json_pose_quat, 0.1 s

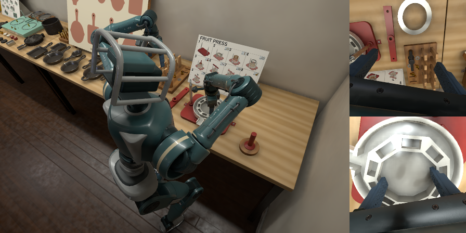R 426 23 55, 1 2 -100, 56 83 2, 83. L 292 302 293, 0 1 -100, 0 100 1, 110. Base. Camera -122 -503 896, 33 55 -77, 80 -59 -8
{"right": {"position": [0.426, 0.023, 0.055], "rotation": [0.002, 0.292, 0.956, 0.011], "gripper": 0.083}, "left": {"position": [0.292, 0.302, 0.293], "rotation": [0.001, 0.000, 1.000, 0.004], "gripper": 0.110}, "base": [0.000, 0.000, 0.000]}

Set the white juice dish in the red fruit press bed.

{"right": {"position": [0.423, 0.023, 0.056], "rotation": [-0.002, 0.292, 0.956, 0.016], "gripper": 0.094}, "left": {"position": [0.291, 0.302, 0.293]}}
